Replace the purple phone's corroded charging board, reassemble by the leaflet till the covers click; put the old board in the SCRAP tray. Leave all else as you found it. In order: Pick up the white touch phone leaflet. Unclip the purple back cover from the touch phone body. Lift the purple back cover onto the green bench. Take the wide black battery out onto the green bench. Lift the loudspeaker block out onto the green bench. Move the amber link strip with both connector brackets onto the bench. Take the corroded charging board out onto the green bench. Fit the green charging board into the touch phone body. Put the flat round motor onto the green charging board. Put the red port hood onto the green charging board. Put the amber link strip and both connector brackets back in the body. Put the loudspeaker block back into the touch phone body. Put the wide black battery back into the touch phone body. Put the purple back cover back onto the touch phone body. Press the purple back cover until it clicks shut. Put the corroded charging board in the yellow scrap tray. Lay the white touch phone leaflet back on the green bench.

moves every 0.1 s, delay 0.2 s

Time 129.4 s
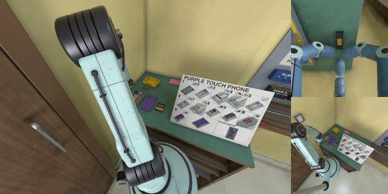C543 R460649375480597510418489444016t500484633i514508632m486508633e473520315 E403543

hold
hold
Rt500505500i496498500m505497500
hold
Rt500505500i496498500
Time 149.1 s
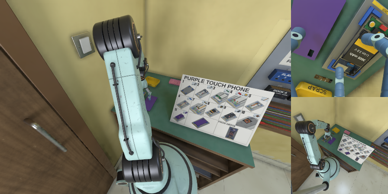C543 R496638399499600500409499542094t500431647i542524647m458524647e485524330 E403543

R510512496
R503510499
R500506500
R500502500
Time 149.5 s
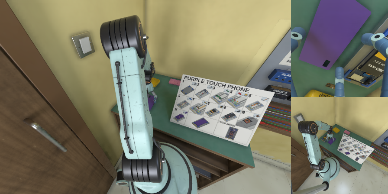C543 R503644397500600500409500543094t500431647i542524647m458524647e487525332 E403543

hold
hold
R500504500t500498500
R500507500
R500508500t500498500
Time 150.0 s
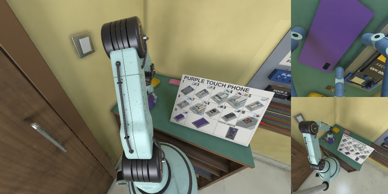C543 R503645397500600500410500543094t500431647i542524647m458524647e487525333 E403543

R500506500
R500503500
hold
hold
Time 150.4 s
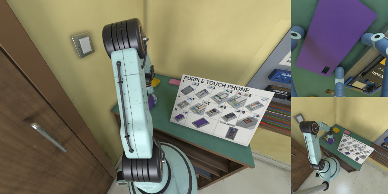C543 R503647397500600500409500543096t500429647i542524647m458524647e487526334 E403543

Rt500506501m503498500
Ri496498500m501499501
Ri498499501
R500501500499501499500t500503500m501499501
Ri499499500
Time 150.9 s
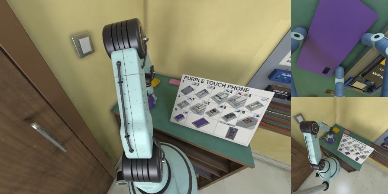C543 R503647397500600500409500543090t500434648i540524647m459524647e487526334 E403543

R500501500500500500500
Rt500502500
hold
Rt500503500i500499500
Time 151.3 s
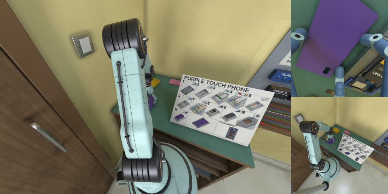C543 R503647397500600500410500543089t500436647i540524647m459524648e487526334 E403543

hold
Rt500504500
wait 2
R500499500
R500496500
R500491500t500505500
R500489500
R500492500t500506500
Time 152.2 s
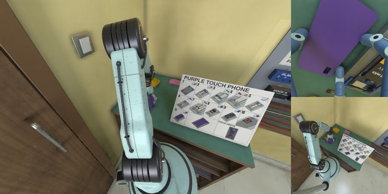C543 R503645396500600500410500543089t500437647i540524647m459524648e487525333 E403543

Rt500507500
R500500500t500507500m500499500
Rt500507500
hold
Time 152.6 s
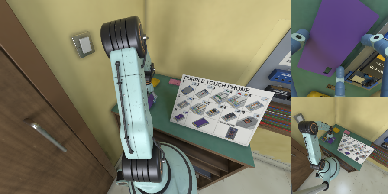C543 R503643397500600500410500543088t500439647i540525647m460525648e487525332 E403543

R500499500
R499494501
R496489502
R488488504500500501500
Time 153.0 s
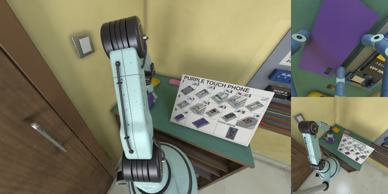C543 R503642397500600500410500543089t500440646i541526647m459527648e487524331 E403543

R480490508
R472493512500500501500
R466497515501500501500
R464499515
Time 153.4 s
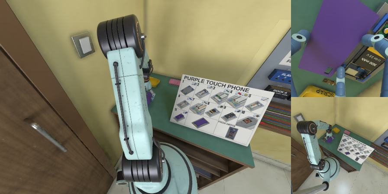C543 R495638400499600500410499543089t500440646i541526647m459527648e484524330 E403543

R466500514501500501500
R472501512501500502500
R478503509
R486505506
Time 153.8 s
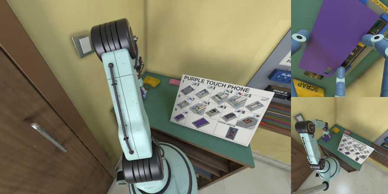C543 R480638406498600501410498543089t500440646i541526647m459527648e479527333 E403543

R493506503
hold
R500501500501500501500
R500500500
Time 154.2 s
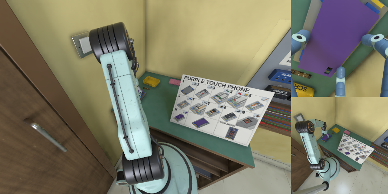C543 R476640407497600501410497543089t500440646i541526647m459527648e477529335 E403543

hold
hold
R501503500500500501500
R501506499
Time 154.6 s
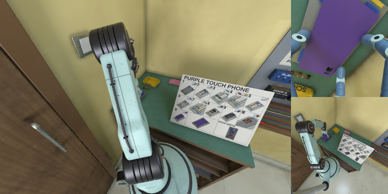C543 R476640408497600502410496543089t500440646i541526647m459527648e478528334 E403543

R501506499500500501500
R500504500
hold
hold
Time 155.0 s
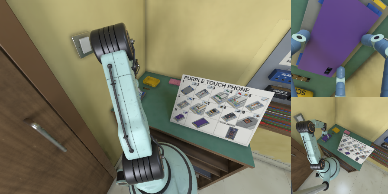C543 R476642407495600502410495543088t500440646i541526647m459527648e478529335 E403543

Rt500495499i502499499m497498499
hold
Rt500495499m497498499
Ri501499500m497498499
Rt500499500
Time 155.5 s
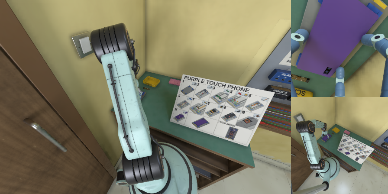C543 R476642407495600502410495543093t500434645i542525646m457525647e478529335 E403543

Ri501499500m499498499
Rm501498500
Rt500500501m503498500
Rm504499500
Rm504499500
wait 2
R501494500t500497500m498499500
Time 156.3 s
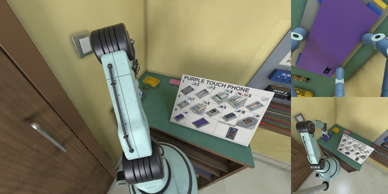C543 R476642407495600502410495543093t500434646i542525646m459525647e478529335 E403543

R501488500i501499500m497498500
R500485500
R500486499m499500500
R500491500m501501500
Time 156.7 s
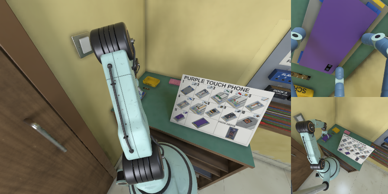C543 R476639407495600502410495543095t500431646i543524646m457523647e478528334 E403543

hold
Rt500501500
hold
Rt500515500i491496500m509496500
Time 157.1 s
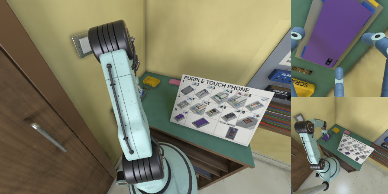C543 R476636407495600502410495543095t500431646i543524646m457524647e478527333 E403543

Rt500523501i492496501m509495501
Rt500521501i492496501m508495501
Rt500516501i492496501m508495501
Rt500515500i492495500m509495500
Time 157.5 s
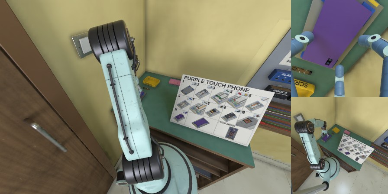C543 R476636407495600502410495543067t500454647i535520647m466519647e478527333 E403543

Rt500515500i491495500m509495500
Rt500514499i491495499m508495499
Rt500509499m506497499
hold
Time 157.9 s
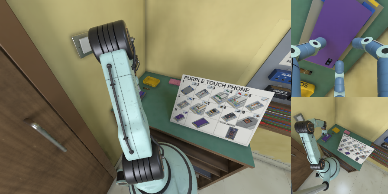C543 R476636407495600502410495543042t500471647i525515647m475514647e478527333 E403543

Ri498499500
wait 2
R503503498499500499500
R507507496499500498500
R508509495499500498500
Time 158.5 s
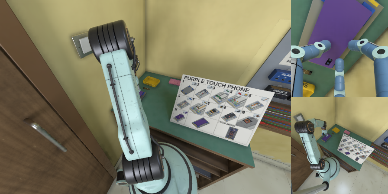C543 R477636407495600502410495543034t500475647i521512647m479513647e478527333 E403543

R508509496499500498500
R505508498
R502508499
R500507500
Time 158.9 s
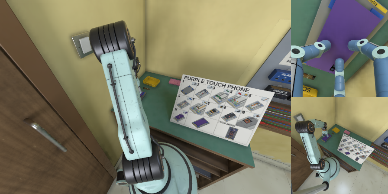C543 R480640405498600501410498543034t500475647i521512647m479513647e479528334 E403543

R500508500
R500510500i500499500m500499500
R500511500t500500501
Rt500500502
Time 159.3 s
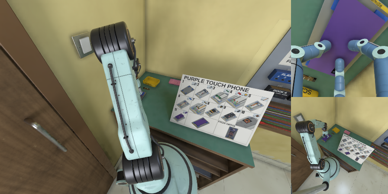C543 R480641406499600501410498543034t500475646i521513646m479513646e479528335 E403543

Ri500498501m499498501
Rt500500503
hold
R499511500
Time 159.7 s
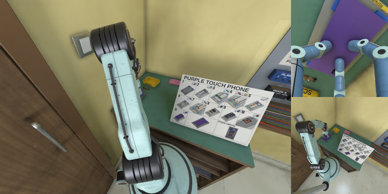C543 R480641406499600501410499543033t500476647i521513647m479512647e478528335 E403543

Rt500497499i500500499m500501499
R499510500t500495498m501502499
R499504500t500494498i501501499m501503499
R499496500i501502501m501505500
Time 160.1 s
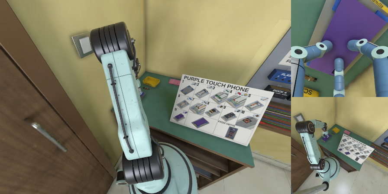C543 R480641406500600501410499543032t500476645i521511646m478511646e478528335 E403543

R499485500t500497501i501504502m501506501
R500477500t500502502i500501501m500501501
R500479500t500503501i499499500m499498501
R500486500t500504500m499497500
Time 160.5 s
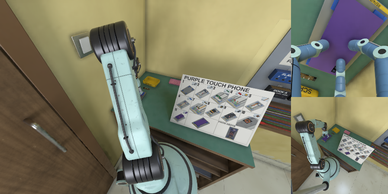C543 R480637405499600501410498543038t500471646i522514647m480516646e479526332 E403543

R500492500t500502500
Rm500499500
Rm500499500
hold
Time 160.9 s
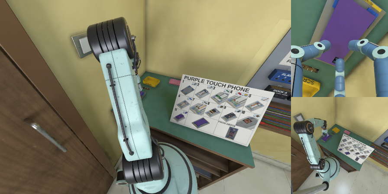C543 R480631405498600501410498543034t500475646i522513647m479513646e479525330 E403543

R500501501t500491498i510505496m490505496
R503502506t500492493i506503486m494503486
R506504513t500495487
R509506521500500499500t500500489i499499491m502499491
R513509528t500504493i494496497m506496497
